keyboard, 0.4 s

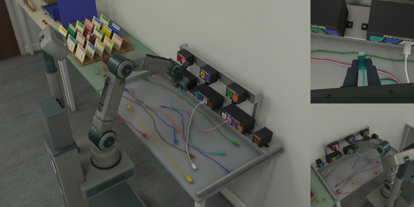R 147 1162 1627, 34 88 34, 72 -2 -69, 14. Base. Camera 1279, -1 62 79, 100 2 0

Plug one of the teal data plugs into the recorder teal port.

> d26 f32 s5 e11 x14
